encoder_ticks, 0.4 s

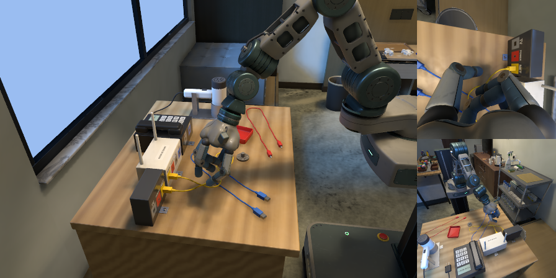R joints -20 8 25 118 -17 11 61, 633 248 86, 34 37 -87, 75 -67 1, 27, tips 0 -24 158, -16 0 127, 0 22 158, 23 0 96. Torso joints 565. Camera 493 912 638, 16 -83 -54, -99 -17 -3
1822,2134,2334,3393,1853,2172,2744,27,0,-24,158,-16,0,127,0,22,158,23,0,96,565

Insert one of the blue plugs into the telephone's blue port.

1893,2106,2356,3371,1753,2248,2558,28,0,-24,158,-19,0,123,0,23,158,24,0,98,565
